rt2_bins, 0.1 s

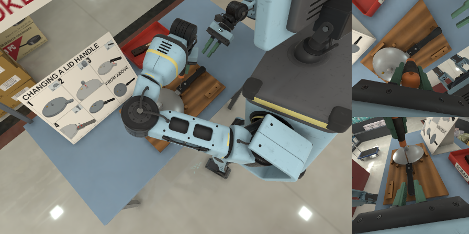R 380 -101 127, 13 83 -54, 99 -16 0, 20. L 404 72 190, 0 2 -100, -90 -45 -1, 33. Base. Camera 147 487 952, 20 -29 -94, -83 -56 0

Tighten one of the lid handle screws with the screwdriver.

0 128 128 128 128 128 128 209 127 127 128 128 128 83 254 128 128 128
